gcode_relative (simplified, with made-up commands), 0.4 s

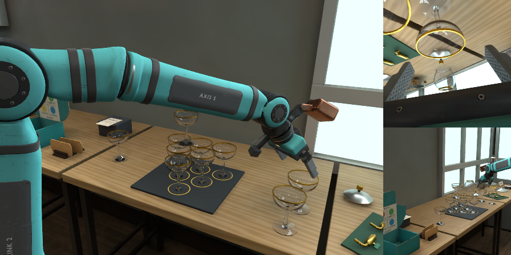R 759 -244 152, 55 -19 -81, 33 94 0, 110. Camera 6 -567 540, 66 66 -34, 71 -70 1

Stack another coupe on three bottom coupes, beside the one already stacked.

G91 G1 X2.1 Y-6.0 Z-5.0 A0.2 B-0.4 C-0.5 S110.0
